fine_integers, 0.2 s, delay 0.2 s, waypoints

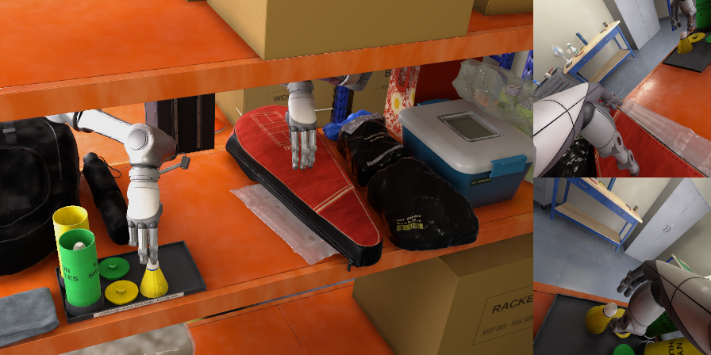R 784 -507 118, 6 -3 -100, 86 -50 7, 50, tips 13 17 134, 25 83 136, 6 84 136, -11 43 71. L 680 -64 186, 0 0 -100, -92 40 0, 104, tips 9 10 133, 25 -112 135, 6 -113 135, -11 -113 131. Base. Camera 1847 -938 1064, -69 47 -55, 53 84 5
78406,-50706,11824,26731,15313,573,5000,1309,1737,13443,2525,8313,13595,645,8401,13565,-1069,4332,7099,67960,-6352,18649,17180,-26266,-19,10370,876,997,13307,2489,-11241,13486,647,-11264,13529,-1137,-11322,13130,0,0,0

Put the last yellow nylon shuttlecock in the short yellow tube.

78406,-50706,9824,26710,15415,487,3878,1409,2237,13443,2525,7713,13595,645,7801,13565,-1050,4366,7060,67893,-6417,18636,17156,-26357,-16,10370,877,991,13309,2492,-11246,13485,647,-11256,13531,-1140,-11329,13127,-20,-1,0
